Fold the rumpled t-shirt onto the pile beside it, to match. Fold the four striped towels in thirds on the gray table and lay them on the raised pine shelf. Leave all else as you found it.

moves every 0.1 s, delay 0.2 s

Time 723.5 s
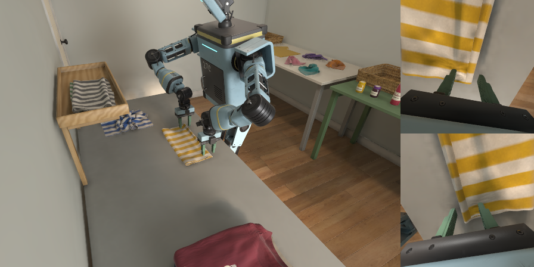C534 R475708563497600499411497454048e430619613 L512708496497600499589504545049e555614446

R500503500500500500500
hold
R500502500500500500494 L500502500501500499494
hold
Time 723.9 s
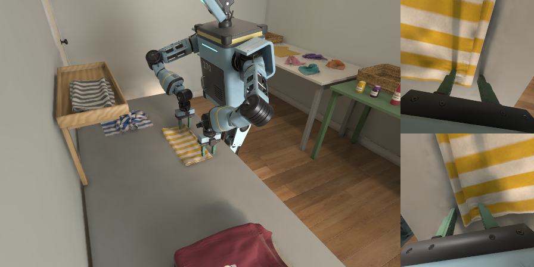C534 R475709563496600498411496454048e431619612 L512709496496600498589504545049e555614446

R499503499500500499489 L500503499500500499493
R499503500 L499503499
R498503500501500499490 L499503499501500499490
R497503499501500499490 L498503498501500500490
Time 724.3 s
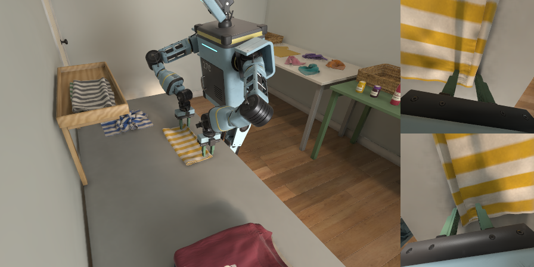C534 R475709562496600498411496455036e430619612 L512709496496600498589504545036e555614446

R498503499500500499496 L499503498501499499496
L498503498
R498503500500500499492 L498503498500500499493
R497503499 L498503498
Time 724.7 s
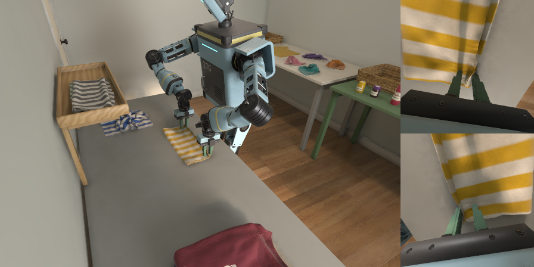C534 R474709562496600498411496454023e430618613 L511709495496600499589504545023e554614446

R496504499501500500493 L499503498500500500493
R496504499 L498503498
R496504499500500500496 L497504498500500500496
R496504499
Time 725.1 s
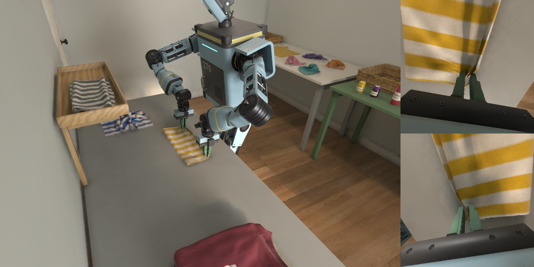C534 R473709562497600499411496454011e430618612 L510709495496600498589504545011e554614446

R497504500500501500495 L498504497
hold
L498504498
hold
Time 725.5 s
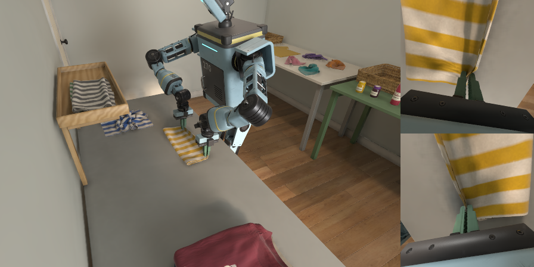C534 R473709561497600498411496455003e430618613 L510709495496600498589504545007e554614446

hold
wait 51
R496495502 L497495500
R494487505 L494486501
R493480505 L491479502
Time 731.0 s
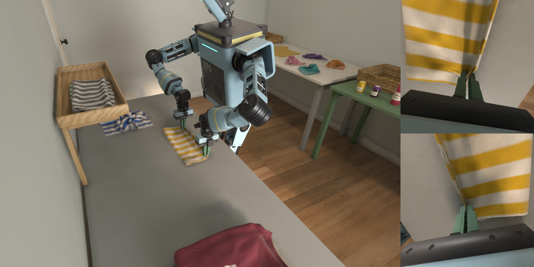C534 R473709561497600498411496455003e430618613 L510709495496600498589504545006e554614446

R494477505500500501500 L492476502
R494475504 L492475502
R494475503 L492475501500500500500
R492474502500500502500 L490473500499500502500
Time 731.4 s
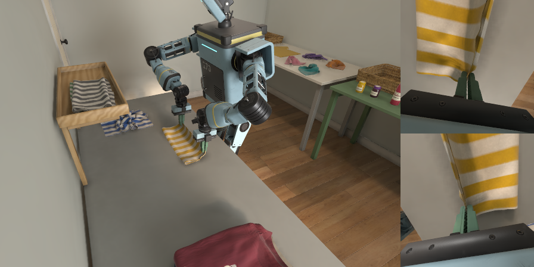C534 R470700563496600498411495455003e427611617 L506700496496600498589504545005e553610445

R490472501499500503500e496476505 L489471500498500503500e498485498
R488469499498500504500 L488469499498500503500
R486468499499500504500 L487468498498500503500
R485468498499500504500 L486467498498500503500
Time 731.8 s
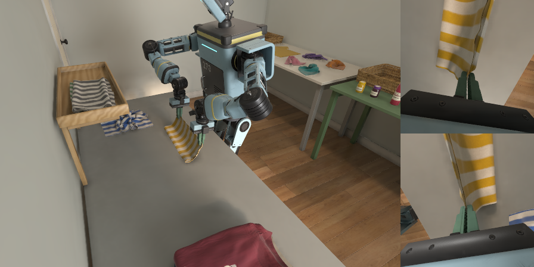C534 R466687563492600496411492455003e425601620 L501687496493600497589508545005e553604444

R485466497498500503500 L486466497498500503500
R484466497498500503500 L486466497498500504500
R485467498499500504500 L486467498498500504500
R485467498498500505500e501474508 L486467498498500504500
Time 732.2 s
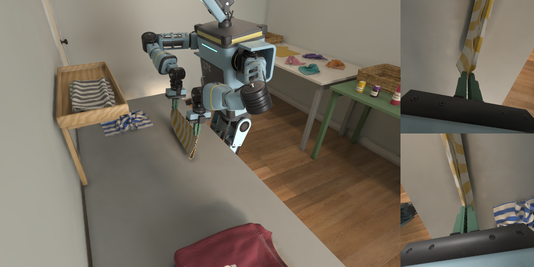C534 R460673562487599494412486456003e424591624 L495673495487599494588514545005e553598444

R485467497497500506500 L485467497497500505500e497483500
R485466497497500506500 L485467497497500506500e497482501
R485466498497500507500 L486466498497500506500
R485467498498500507500 L486466498497500506500
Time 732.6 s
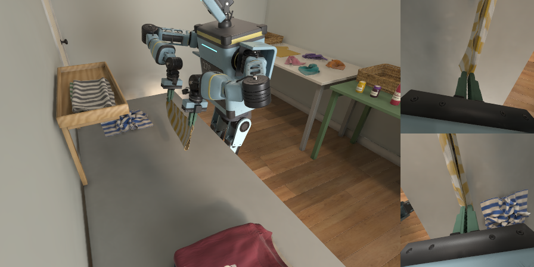C534 R454658561480597490413478456003e425580628 L489658494480597490587522544005e552591444

R484466497497500507500 L485465497496500507500
R484465497497500506500 L484466496496500506500
R484465497497500506500 L483465497497500506500
R482465497497500507500 L483465497497500506500
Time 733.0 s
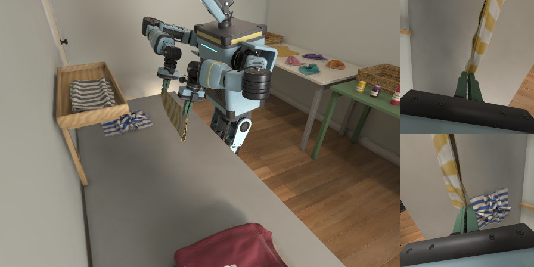C534 R447643560471595486416467457003e426572633 L483643492471595486584533543005e551585445

R481464495497500507500e507480510 L482464496497500507500e497483504
R480463495497500507500e508480510 L481463495496500507500
R480462495497500507500 L480462495496500507500
R479463495497500507500 L479463495497500507500
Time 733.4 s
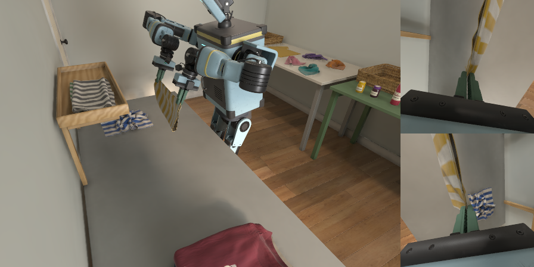C534 R440627558462591481419458459003e429563638 L475627491462591481581542541005e549578446

R478462494496500507500 L479462495497500507500
R478463494496500507500 L479463494496500507500
R479463494496500508500 L478463494496500507500
R479464493497500507500e507487503 L478465494497500507500
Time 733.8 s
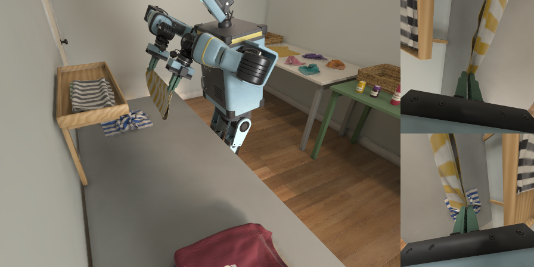C534 R431611556453585477424448461003e431558642 L467611489453585477576552538005e546572448

R478465493497500507500e507487502 L479465494497500507500e493485508
R478466493497500507500e506490502 L479466494497500506500
R478466493497500507500e506490501 L478465493497500506500
R478466493497500507500e505492499 L477466493497500507500
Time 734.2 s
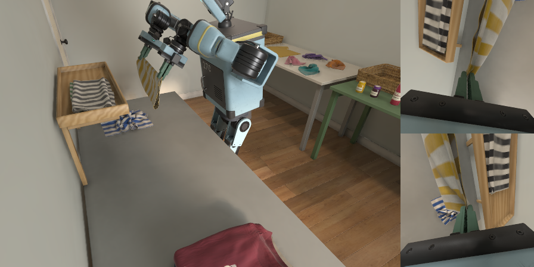C534 R422595553445579473430439464003e434554643 L457595486445579473570561536005e543566451

R478468492497500506500e503495498 L477468493497500507500
R477466492496500507500e503495498 L477466493496500507500
R476468492496500507500e503495497 L477467493496500506500
R477468492496500507500e505492495 L477468493497500507500
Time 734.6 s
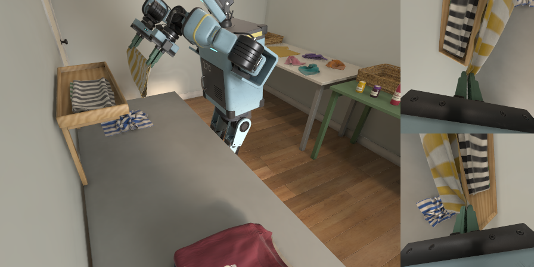C534 R412581550438573469436431467003e436551642 L448581483438572469564569533005e539562454

R479470492497500506500e505492494 L478470493497500507500
R487482495498500504500e502497496 L487482495
R495494498
L500499500
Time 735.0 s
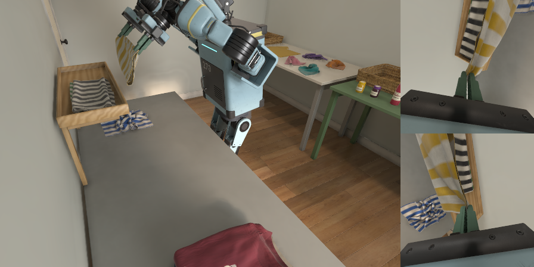C534 R403568547432565466442424470003e437548640 L438568480432565466558576529005e535558458

R500501501
hold
hold
hold
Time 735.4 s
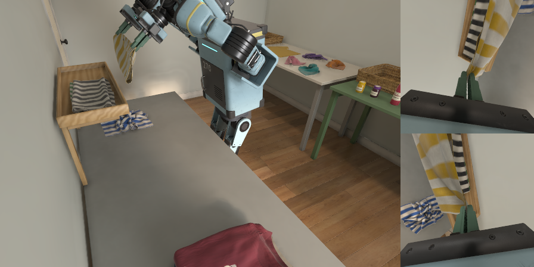C534 R403567547432565466442424471003e437548641 L438567479432565466558576529005e535558458

hold
hold
hold
hold
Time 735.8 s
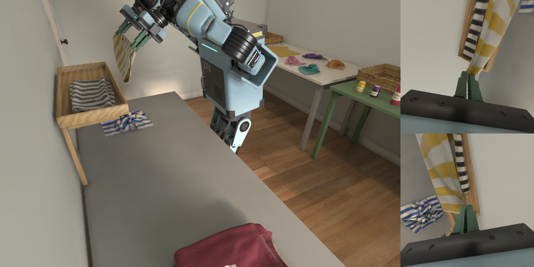C534 R403567547432565466442424471003e437548641 L438567479432565466558576529005e535558458

hold
hold
hold
hold
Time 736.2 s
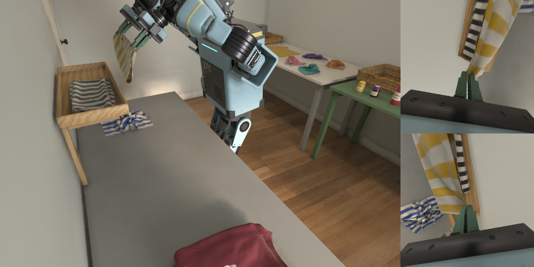C534 R403567547432565466442424471003e437548641 L438567479432565466558576529005e535558458

hold
hold
hold
hold
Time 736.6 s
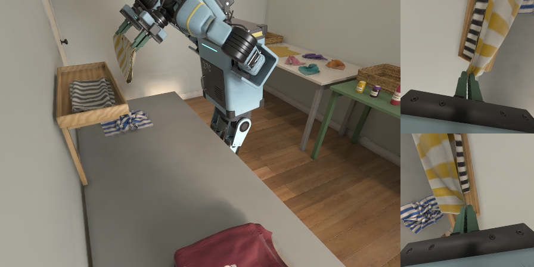C534 R403567547432565466442424471003e437548641 L438567479432565466558576529005e535558458

hold
hold
hold
hold
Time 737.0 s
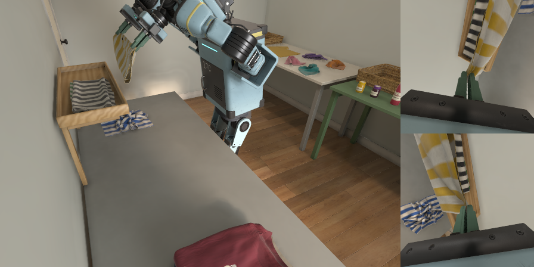C534 R403567547432565466442424471003e437548641 L438567479432565466558576529005e535558458

hold
hold
hold
hold
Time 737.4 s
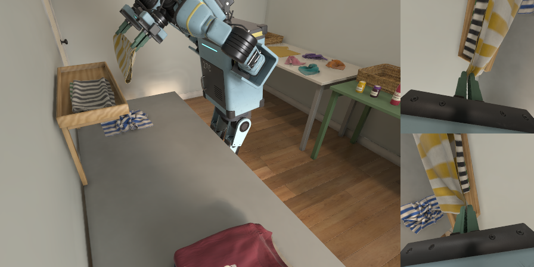C534 R403567547432565466442424471003e437548641 L438567479432565466558576529005e535558458

hold
hold
R488500493499500502500 L487500494499500502500
R476500487498500504500 L475500489498500504500
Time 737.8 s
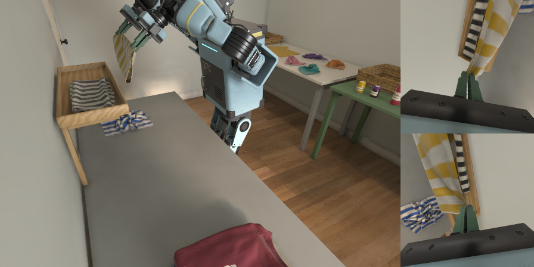C534 R403567547432565466442424471003e437548641 L438567479432565466558576529005e535558458

R470501485498500505500 L469501486498499504500
R471500485498500505500 L470500486498499505500
R472499485498500505500 L471499487498500505500
R473500485498500505500 L472499487498500505500
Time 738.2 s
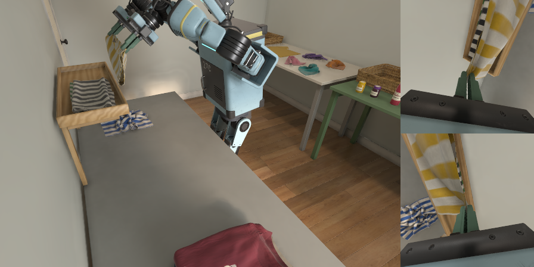C534 R391567541428560464447420473003e436551635 L426567474429560464553580527005e529560459

R473500486497500505500e498505487 L472500486497500505500
R472501486497500504500 L471501486497500505500
R471500486497500504500 L471501486498500505500e486503507
R472501485498500505500 L471501487498500505500e486503508
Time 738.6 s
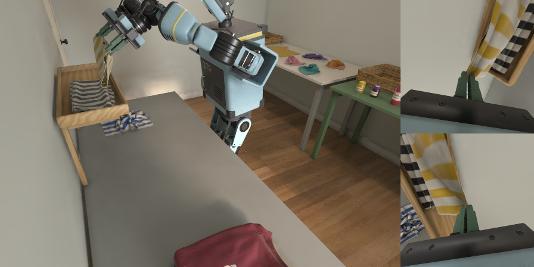C534 R379567535424554463452416476003e435554629 L414567467425554461548584524005e523563461

R471503485498500505500 L470503485498500504500e483505509
R469504484498500504500 L468505485498500504500
R465508483498500503500 L465508484499500504500
R465508482498500504500 L464508483498500503500
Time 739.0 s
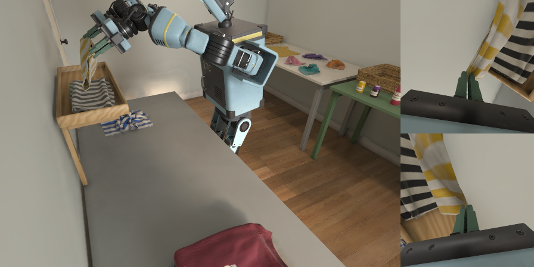C534 R367568528422548461457412478003e434559620 L401569461422548460543588522005e515565465

R467511483498500504500 L467510483498500503500
R471512485498500504500 L471512486498500504500
R478511489498499504500 L478512490499500504500
R485511492 L485512493499500503500
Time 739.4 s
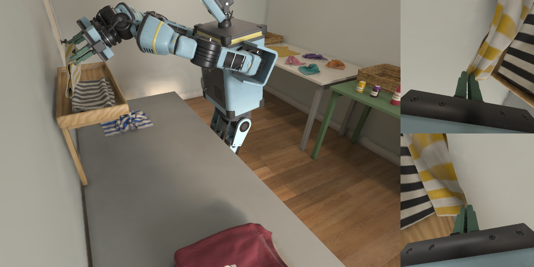C534 R352573521419544460461410480003e434567608 L387573454420544459539590520005e505570472

R492512496499500502500 L492512496499500502500
R498514498 L497514499
R499516499e497503503 L500514499
R500515500 L500515500e502504496
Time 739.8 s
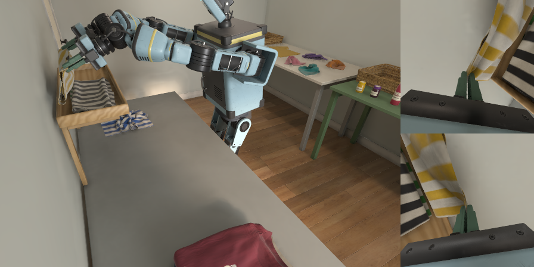C534 R348578519418540459464409481003e434571604 L383578452419541459536591519005e502574473

R500515500 L499516500e502504497
R500514500 L500514500
R501514502501500498500 L502515501501500498500
R504512502502500495500 L504512502502500496500
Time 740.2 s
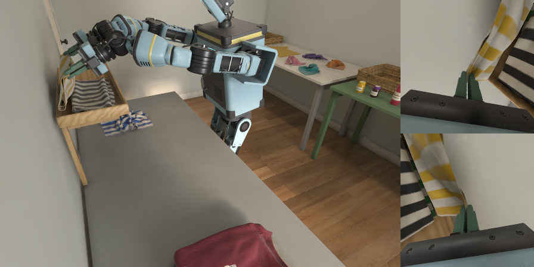C534 R348585519418540459464409482003e433573606 L383585452419541459536591519005e503576472

R508511504502500494500 L508510503502500495500
R511511505503500495500 L511511505503500495500
R512511506503500495500 L513511506503500494500
R513510507503500495500 L513510507503500494500
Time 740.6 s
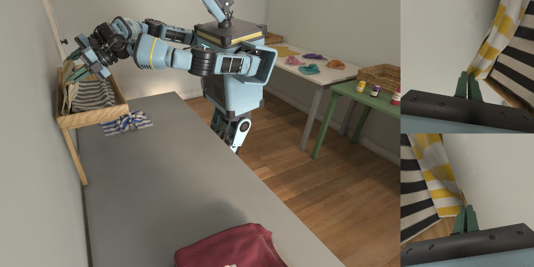C534 R351590520421548461458412478003e432573608 L386590453421547460542588522005e504577470

R513510507502500495500 L513510506502500495500
R512510507502500494500 L512511506502500495500
R512511506503500493500 L512511506503500494500
R511512506504500493500 L511511505504500493500
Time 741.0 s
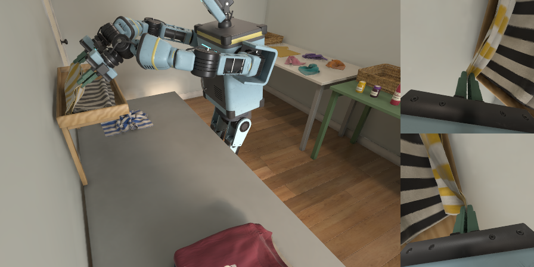C534 R356594523425555462451416475003e431572612 L391595456425555462549584525005e507577467

R511512505504500493500 L511512505504500492500
R511513505504500493500 L511513505504500492500
R511512506504500493500 L511512506503500492500
R511512506504500492500 L511511506503500493500e502497499
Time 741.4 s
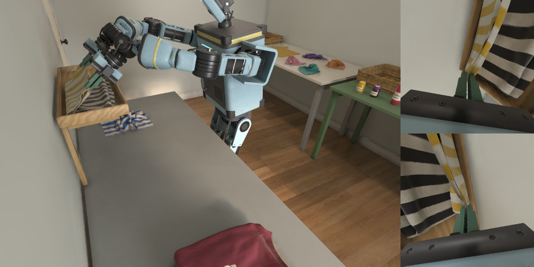C534 R361600525431564466443423471003e430573614 L396600458432565465557576530005e508577466

R511511506504500492500 L511511506504500493500
R510510505504500492500 L511510504504500492500
R510509505503500493500e501498499 L510510504503500493495
R509509504503500493500e502497500 L509509504503500493500
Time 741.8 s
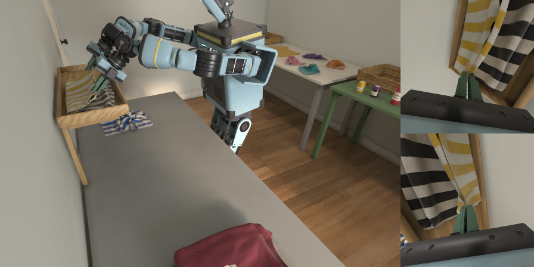C534 R366604528439574470435432466003e430573614 L401604461439573469565568533005e509577466

R509508505503501494500e501499499 L509508504503500493500
R509510505504501493500 L508509504503500493500
R508506504503500494500 L508506504503500494500
R507506503503500494500 L507506504503500494500
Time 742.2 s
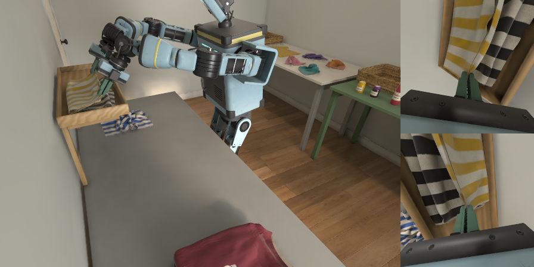C534 R370608530447580474428440464003e430573614 L404608462447580473571560536004e508577466

R504504502502500496500 L505504502502500496500
hold
L500500500
hold
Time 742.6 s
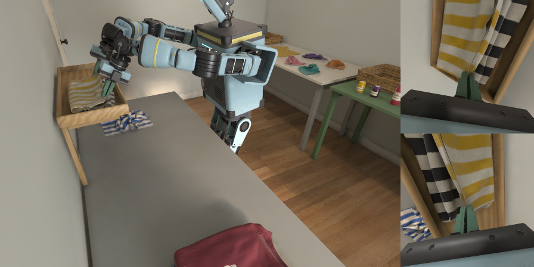C534 R371610531451584476425446462003e430573613 L406610463452584475575554538004e508577467

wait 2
R500500500500500500510 L500500500500500500510
R500500501500500500505 L500500500500500500505
R500500501500500500503 L500501500500500500509
R501500501
R501500500500500500506 L501500501500500500506
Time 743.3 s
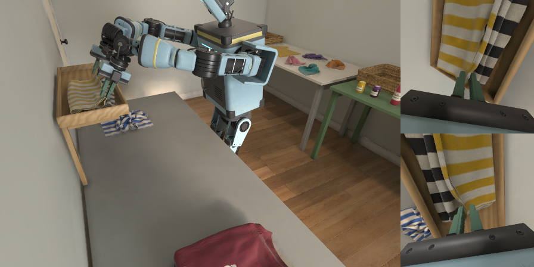C534 R371610531451584476425446462007e430573613 L406610464451584475575555538008e508577467

R501500501
R502500501
R503499502501500498500 L503500501501501498500
R505498503502500496500 L506499503502501496500
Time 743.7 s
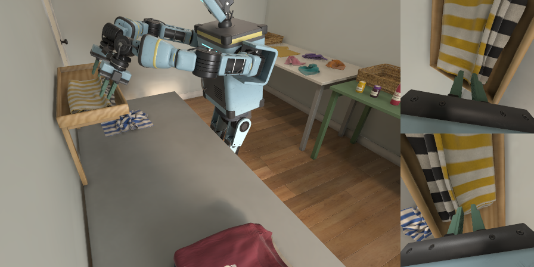C534 R372610531451584476425446462018e430573614 L406610464451584475575555538018e508577467

R508497504502500495500 L508497504503500495500
R510497505502500495503 L510496505502500495503
R510495505503500495500 L511495505502500495500
R510493505503500495503 L510493505502500495500
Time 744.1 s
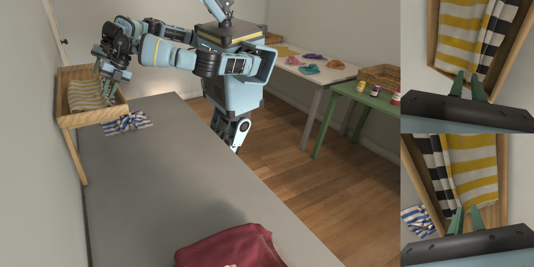C534 R374609532456587478422451461018e430572614 L409609465456587478578549539019e508576467

R509490504502500496500 L509490504503500495500
R508487504502500496500 L508487504502500496503
R508484505502500496500 L508483504502500496500
R509481504502500496506 L509481505502500496503
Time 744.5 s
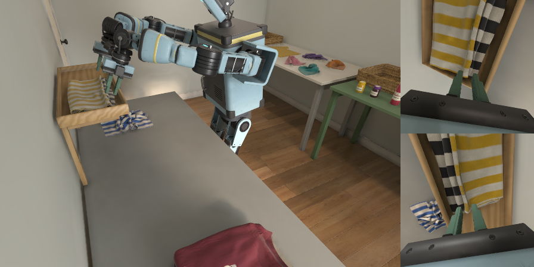C534 R379606534462590481419457459021e431570613 L413606467462591481581542541024e508573468

R511481506 L511481506
R514482507501500499503 L514482506500500499504
R517482509e501485513 L518482507e512487494
R520482510500500500503 L521483510500500500503
